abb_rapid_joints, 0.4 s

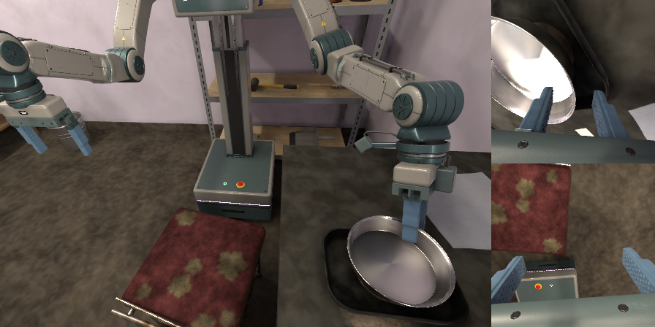R joints 48 0 68 0 -116 0, 724 -239 927, 0 0 -100, 0 -100 0, 110. L joints 49 21 47 15 -68 -141, 824 495 866, 48 9 -88, -72 61 -33, 44. Torso joints 760. Camera 1094 258 1239, -74 -14 -66, -14 99 -6
T_ROB_R: MoveAbsJ [47.8,0.0,68.1,-0.1,-115.7,-0.1], vmax, fine, tool0;
T_ROB_R: g_MoveTo 110.0;
T_ROB_L: MoveAbsJ [49.1,20.6,46.7,15.5,-68.4,-140.9], vmax, fine, tool0;
T_ROB_L: g_MoveTo 44.1;
Set_torso [759.7];

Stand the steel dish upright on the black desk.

T_ROB_R: MoveAbsJ [47.8,0.0,68.0,-0.1,-115.7,-0.1], vmax, fine, tool0;
T_ROB_L: MoveAbsJ [49.2,20.5,46.5,15.4,-68.3,-140.9], vmax, fine, tool0;
T_ROB_L: g_MoveTo 4.1;
